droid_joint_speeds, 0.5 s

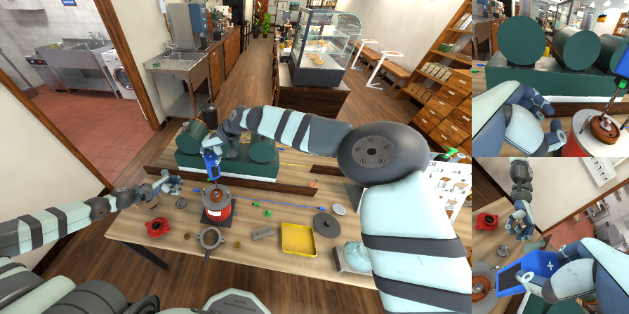R joints 126 -9 49 68 6 -39 -58, 513 168 1158, 3 2 -100, 11 99 2, 27, tips 39 19 101, 15 62 105, 4 54 103, -8 32 49. L joints 138 87 7 110 -6 -15 -37, 464 296 1013, 15 -85 -50, -98 -18 1, 3, tips 14 -28 91, 15 -51 92, 5 -37 62, -9 -34 55. Torso joints 829. Base. Head 10 45. Camera 134 17 1565, 70 12 -71, 17 -98 0

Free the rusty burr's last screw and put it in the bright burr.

[0.16, 0.02, 0.07, 0.25, 0.24, 0.36, 0.39, 0.80, 0.000, 0.000, 0.000, 0.000, 0.000, 0.000, 0.000, 0.000, 0.000, 0.000, 0.000, 0.000, 0.01, 0.01, 0.00, 0.00, 0.01, 0.00, -0.01, 0.96, 0.000, 0.000, 0.000, 0.000, 0.000, 0.000, 0.000, 0.000, 0.000, 0.000, 0.000, 0.000, 0.000, 0.000, 0.000, 0.000, 0.00, 0.00]
